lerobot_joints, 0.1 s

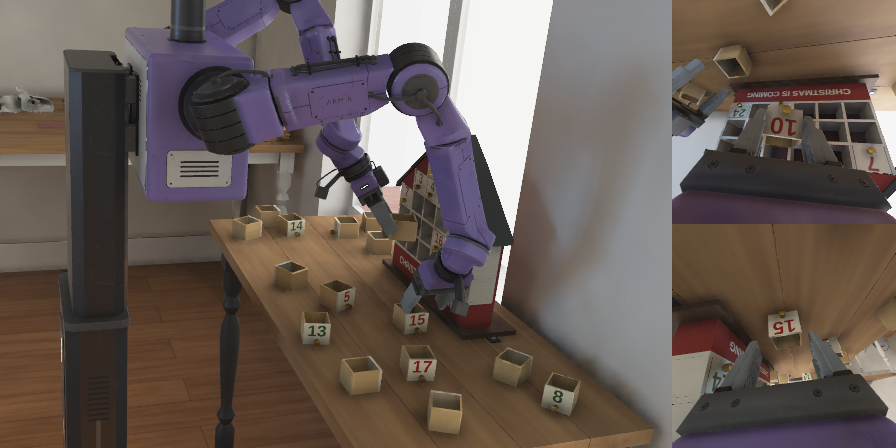R joints 113 18 9 91 45 -41 -124, 495 -171 852, -2 57 -82, -100 -5 0, 66. L joints 130 -1 37 117 44 37 -69, 481 1 957, 54 -18 -82, 32 95 0, 49. Torso joints 819. Base. Camera -223 -1455 1505, 35 88 -33, 94 -34 9
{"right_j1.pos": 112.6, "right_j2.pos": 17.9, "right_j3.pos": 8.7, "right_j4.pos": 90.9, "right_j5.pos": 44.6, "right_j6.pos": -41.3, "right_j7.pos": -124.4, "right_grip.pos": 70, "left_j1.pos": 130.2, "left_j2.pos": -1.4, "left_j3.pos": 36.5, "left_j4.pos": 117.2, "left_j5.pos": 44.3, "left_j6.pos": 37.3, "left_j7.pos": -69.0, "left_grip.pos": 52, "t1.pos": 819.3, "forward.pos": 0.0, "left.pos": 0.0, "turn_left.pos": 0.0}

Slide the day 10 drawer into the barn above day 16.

{"right_j1.pos": 112.7, "right_j2.pos": 17.9, "right_j3.pos": 8.7, "right_j4.pos": 91.0, "right_j5.pos": 44.6, "right_j6.pos": -41.3, "right_j7.pos": -124.4, "right_grip.pos": 70, "left_j1.pos": 131.0, "left_j2.pos": -7.8, "left_j3.pos": 40.8, "left_j4.pos": 110.7, "left_j5.pos": 60.2, "left_j6.pos": 44.5, "left_j7.pos": -72.1, "left_grip.pos": 42, "t1.pos": 819.1, "forward.pos": 0.2, "left.pos": 0.0, "turn_left.pos": 0.0}
